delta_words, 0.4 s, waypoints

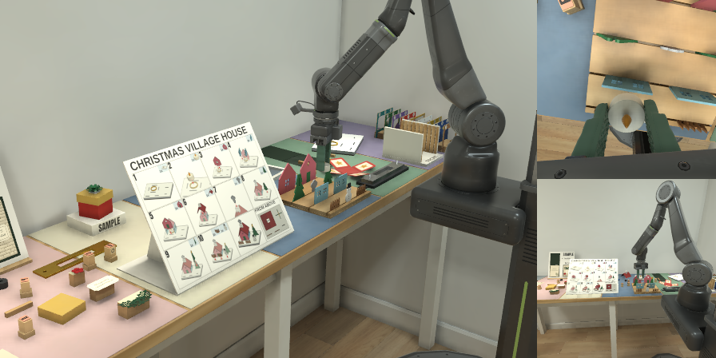R 161 602 1774, 0 100 0, 38 0 93, 34. Base. Camera 1580, 1 34 94, 100 -2 0

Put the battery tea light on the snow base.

R right 23 up 12 away 149 ccw 7 close 5
